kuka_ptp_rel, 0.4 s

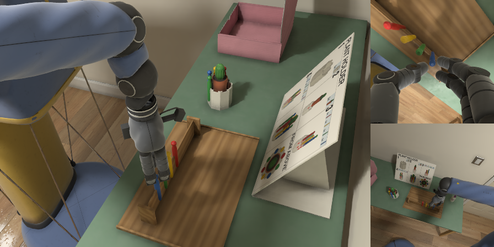R joints 132 49 -132 136 -66 12 -133, 547 -283 141, 0 0 -100, 53 -85 0, 14, tips 0 -19 176, 15 18 178, -15 18 178. Torso joints 614. Camera 790 -773 806, -22 68 -70, 97 26 -5

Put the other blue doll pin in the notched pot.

PTP_REL {A1 -1.22, A2 0.33, A3 1.11, A4 0.04, A5 -0.64, A6 -0.51, A7 0.14}
GRIP(14.2)
SET_torso({t1 -1.2})
